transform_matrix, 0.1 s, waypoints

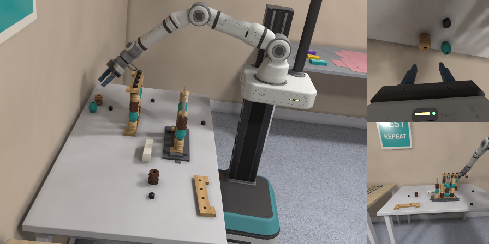R 118 -820 126, 32 -59 -74, 88 48 0, 57. Base. Camera 1951 -324 916, -89 -3 -46, -10 99 12
matrix: -0.350 0.879 0.322 0.118 0.652 0.476 -0.591 -0.820 -0.673 0.003 -0.740 0.126; gripper: 0.057
base: 0.000 0.000 0.000

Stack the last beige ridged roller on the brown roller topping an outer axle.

matrix: -0.362 0.874 0.325 0.116 0.647 0.486 -0.587 -0.826 -0.671 -0.002 -0.741 0.113
